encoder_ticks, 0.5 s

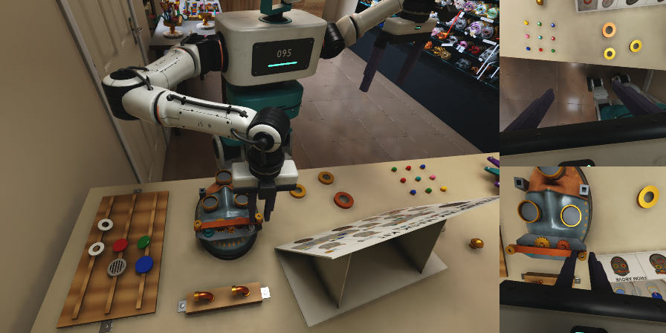R joints 95 42 -92 91 94 -91 -115, 505 -221 118, 0 0 -100, 28 96 0, 25. L joints 153 53 -119 115 -48 97 -124, 330 240 314, 0 0 -100, 0 -100 0, 128. Torso joints 381. Base. Camera 791 -383 610, -65 29 -70, 38 93 4
3132,2527,1002,3083,3118,1008,739,25,3785,2647,696,3359,1497,3156,635,128,381,0,0,2048

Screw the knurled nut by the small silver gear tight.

3125,2526,1012,3083,3111,1001,207,9,3785,2647,696,3360,1496,3156,636,128,381,0,0,2048
